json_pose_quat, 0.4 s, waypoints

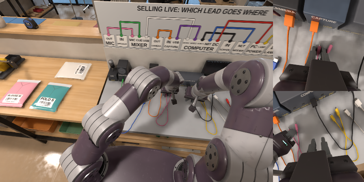R 439 -251 76, 34 -6 -94, -18 -98 0, 21. L 513 -133 16, 34 1 -94, 3 -100 0, 21. Base. Camera 17 7 653, 61 7 -79, 11 -99 0
{"right": {"position": [0.439, -0.251, 0.076], "rotation": [0.014, 0.981, -0.092, 0.173], "gripper": 0.021}, "left": {"position": [0.513, -0.133, 0.016], "rotation": [0.002, -0.985, -0.013, -0.174], "gripper": 0.021}, "base": [0.000, 0.000, 0.000]}

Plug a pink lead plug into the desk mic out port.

{"right": {"position": [0.439, -0.252, 0.076], "rotation": [0.014, 0.981, -0.091, 0.173]}, "left": {"gripper": 0.000}}
